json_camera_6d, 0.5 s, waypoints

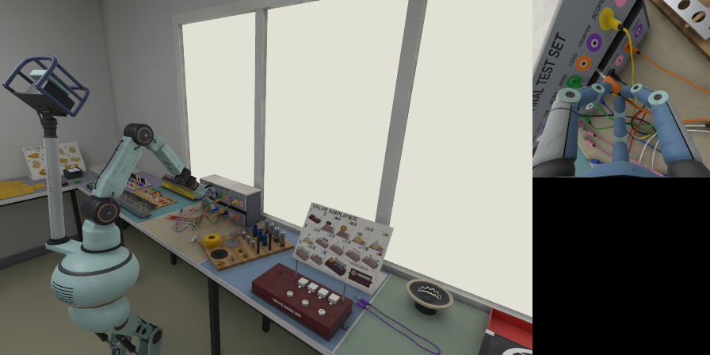R -325 144 1767, 55 61 57, -45 79 -41, 12, tips 0 -25 147, 9 2 145, -8 2 144. Base. Camera 857, 2 -95 -31
{"arm": {"position": [-0.325, 0.144, 1.767], "rotation": [0.701, 0.027, -0.713, -0.449, 0.793, -0.411], "gripper": 0.012, "thumb": [0.000, -0.025, 0.147], "index": [0.009, 0.002, 0.145], "middle": [-0.008, 0.002, 0.144]}, "base": [0.000, 0.000, 0.000]}

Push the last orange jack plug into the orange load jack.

{"arm": {"position": [-0.317, 0.145, 1.791], "rotation": [0.728, -0.027, -0.685, -0.393, 0.802, -0.450], "gripper": 0.000, "thumb": [0.000, -0.025, 0.147], "index": [-0.001, 0.001, 0.139], "middle": [0.004, 0.000, 0.137]}, "base": [0.000, 0.000, 0.000]}
